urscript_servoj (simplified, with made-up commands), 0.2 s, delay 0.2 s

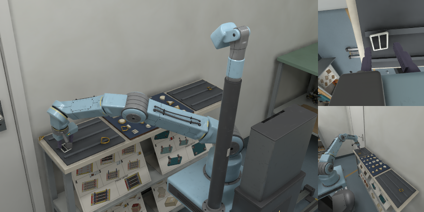R joints -57 63 -27 51 -4 73 11, 568 501 886, 20 -1 -98, 12 -99 3, 47. Torso joints 478. Base. Camera -662 1002 1847, 65 -56 -51, -64 -77 3
servoj([-0.9917, 1.0910, -0.4638, 0.8868, -0.0621, 1.2821, 0.1893])
rq_move(90)
set_torso([0.478])
set_base([0.000, 0.000, 0.0000])

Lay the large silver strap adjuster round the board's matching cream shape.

servoj([-0.9906, 1.0986, -0.4614, 0.8840, -0.0564, 1.2717, 0.1945])
